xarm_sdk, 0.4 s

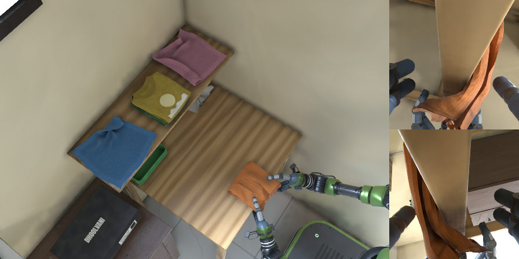R 480 -57 788, 77 62 -14, -17 0 -98, 86, tips 0 -52 145, 12 51 147, -12 51 147. L 480 64 788, 75 -65 -13, 18 0 98, 85, tips 0 52 145, 12 -50 147, -12 -50 147. Base. Camera 370 556 2493, 29 -34 -90, -81 -58 -4
right.set_servo_cartesian([480.4, -56.5, 787.8, -98.0, 6.1, -52.2])
right.set_gripper_position(577)
right.move_thumb(0.0, -51.8, 145.5)
right.move_index(11.5, 50.9, 146.8)
right.move_middle(-11.5, 50.8, 146.7)
left.set_servo_cartesian([480.0, 64.2, 788.3, 97.7, 6.6, 49.7])
left.set_gripper_position(574)
left.move_thumb(0.0, 51.9, 145.5)
left.move_index(11.5, -50.3, 146.9)
left.move_middle(-11.5, -50.4, 146.6)
base.move(0.0, 0.0, 0.0)

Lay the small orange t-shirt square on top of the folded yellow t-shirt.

right.set_servo_cartesian([482.1, -56.6, 805.6, -97.9, 6.0, -52.2])
right.set_gripper_position(579)
right.move_thumb(0.0, -51.4, 145.0)
right.move_index(11.5, 51.6, 146.7)
right.move_middle(-11.5, 51.3, 146.7)
left.set_servo_cartesian([481.3, 65.1, 806.0, 97.7, 6.5, 49.7])
left.set_gripper_position(576)
left.move_thumb(0.0, 51.8, 145.5)
left.move_index(11.5, -50.6, 146.9)
left.move_middle(-11.5, -50.8, 146.6)
